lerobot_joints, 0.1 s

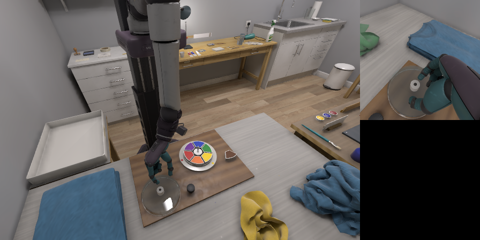R joints 10 81 -2 94 47 -39 35, 536 -177 106, 42 5 -91, 10 -100 -1, 24, tips 15 20 124, 15 74 125, 6 43 74, -10 40 66, -21 39 59. Torso joints 950. Base. Camera 849 -267 638, -68 36 -64, 50 87 -3
{"j1.pos": 10.0, "j2.pos": 81.3, "j3.pos": -1.8, "j4.pos": 94.4, "j5.pos": 47.0, "j6.pos": -38.8, "j7.pos": 35.2, "grip.pos": 25, "thumb_x.pos": 15.3, "thumb_y.pos": 19.8, "thumb_z.pos": 124.4, "index_x.pos": 15.1, "index_y.pos": 73.5, "index_z.pos": 125.3, "middle_x.pos": 6.5, "middle_y.pos": 43.2, "middle_z.pos": 73.7, "ring_x.pos": -9.6, "ring_y.pos": 40.4, "ring_z.pos": 65.8, "little_x.pos": -21.3, "little_y.pos": 38.9, "little_z.pos": 59.4, "t1.pos": 950.4, "forward.pos": 0.0, "left.pos": 0.0, "turn_left.pos": 0.0}

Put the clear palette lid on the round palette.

{"j1.pos": 13.0, "j2.pos": 85.5, "j3.pos": -2.9, "j4.pos": 88.9, "j5.pos": 42.0, "j6.pos": -37.3, "j7.pos": 36.0, "grip.pos": 24, "thumb_x.pos": 15.2, "thumb_y.pos": 20.0, "thumb_z.pos": 124.4, "index_x.pos": 15.1, "index_y.pos": 73.7, "index_z.pos": 125.3, "middle_x.pos": 6.5, "middle_y.pos": 44.0, "middle_z.pos": 73.3, "ring_x.pos": -9.6, "ring_y.pos": 40.2, "ring_z.pos": 65.1, "little_x.pos": -21.2, "little_y.pos": 38.6, "little_z.pos": 59.6, "t1.pos": 950.4, "forward.pos": -0.2, "left.pos": 0.0, "turn_left.pos": 0.0}
